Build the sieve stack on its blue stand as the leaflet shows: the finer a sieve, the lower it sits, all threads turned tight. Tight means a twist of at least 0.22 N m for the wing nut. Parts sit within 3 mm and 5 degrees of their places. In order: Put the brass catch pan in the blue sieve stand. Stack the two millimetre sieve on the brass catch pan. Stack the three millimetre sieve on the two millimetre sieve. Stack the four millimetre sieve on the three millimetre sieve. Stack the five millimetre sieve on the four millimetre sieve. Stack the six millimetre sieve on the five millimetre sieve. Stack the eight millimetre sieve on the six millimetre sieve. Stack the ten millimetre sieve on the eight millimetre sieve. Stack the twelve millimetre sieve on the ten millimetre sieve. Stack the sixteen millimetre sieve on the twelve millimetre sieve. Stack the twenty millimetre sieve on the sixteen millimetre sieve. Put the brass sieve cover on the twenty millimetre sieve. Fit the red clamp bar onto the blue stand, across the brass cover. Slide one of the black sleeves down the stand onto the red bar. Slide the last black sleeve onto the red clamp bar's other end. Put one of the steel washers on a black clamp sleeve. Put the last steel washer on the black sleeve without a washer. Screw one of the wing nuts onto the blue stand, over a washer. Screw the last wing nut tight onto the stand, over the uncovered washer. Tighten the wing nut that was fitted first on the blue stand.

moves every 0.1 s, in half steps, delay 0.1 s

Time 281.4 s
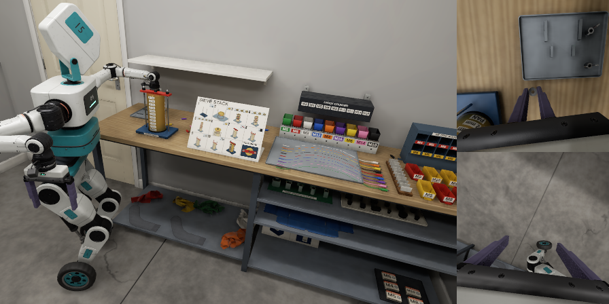C527 R351679459500600500400500499128e276618462 L384676707501600501518499598022e311609722

L461436430
L465416451498508501500
L469404468498514501500
L472398483499514503500
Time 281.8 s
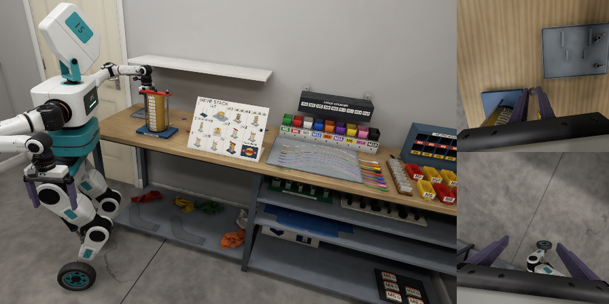C527 R351679459500600500400500499128e276618462 L377662694501600500523499597022e308609722

L475394490499514503500e507468496
L480392492498514501500e510460493
L483394489498512501500e513456491
L488398482501514502500e514438486
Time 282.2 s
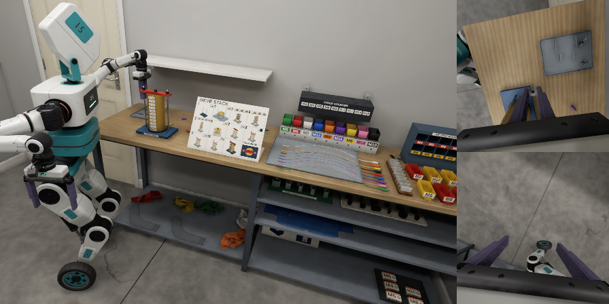C527 R351679459500600500400500499128e276618462 L371639691501600500533500594022e309603722

L493400468501514502500e511418476
L504412452500506500500e516414470
L511428437500496500500e526424466
L521448426500488500500e535432462
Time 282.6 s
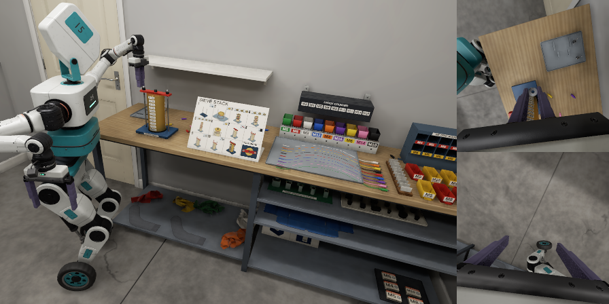C527 R351679459500600500400500499128e276618462 L371618683500600500539500592022e312587717

L527466422500484500500e537440461
L526482430498486501500
L521494448497490499500
L512500471
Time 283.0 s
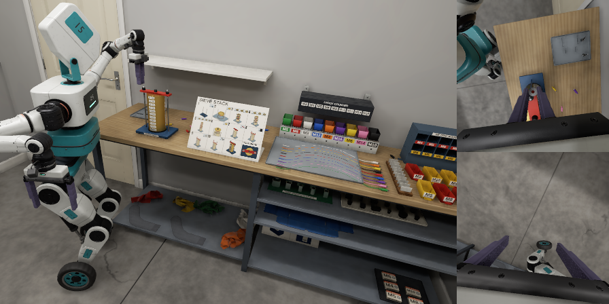C527 R351679459500600500400500499128e276618462 L376612667499600501529500596022e320574709

hold
hold
hold
hold
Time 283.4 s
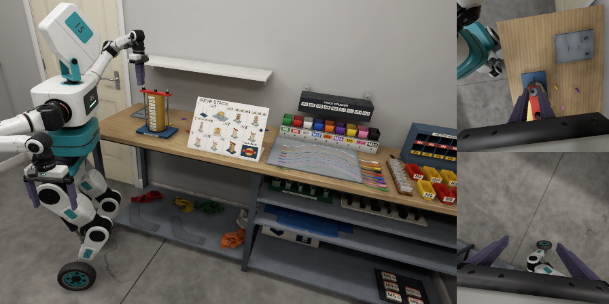C527 R351679459500600500400500499128e276618462 L377612665500600500528500596022e322572707

L511500498
L519500497
L519502497
L512502497
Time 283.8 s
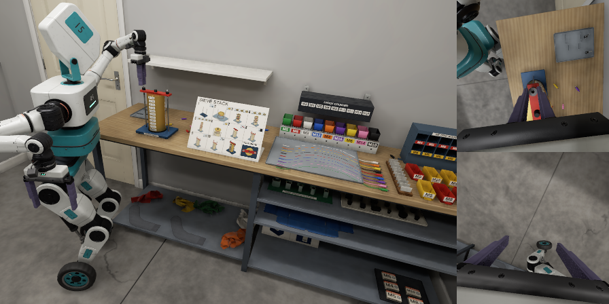C527 R351679459500600500400500499128e276618462 L380612664500600500528500596022e323572706

L506504498
L502506499
L500510500
L500512500
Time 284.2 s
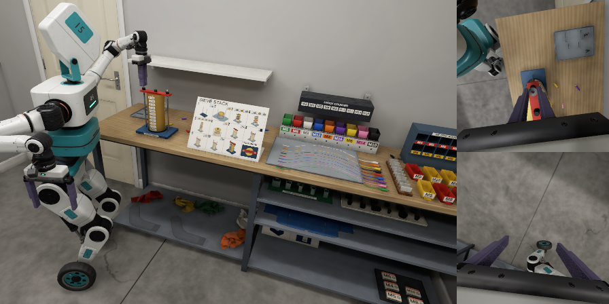C527 R351679459500600500400500499128e276618462 L381613664500600500528500596022e324572706

hold
hold
L500500500
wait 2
L500504500
L500508500500500500512
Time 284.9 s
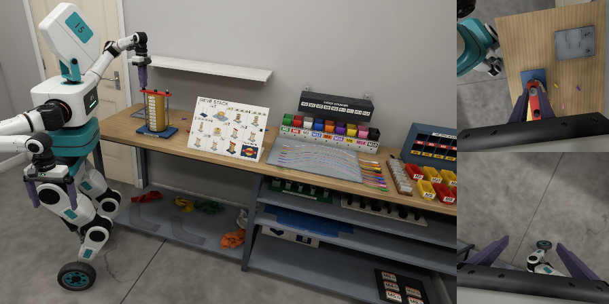C527 R351679459500600500400500499128e276618462 L381614664500600500528500596022e324572706

hold
L500502500
hold
L500498500500500500490
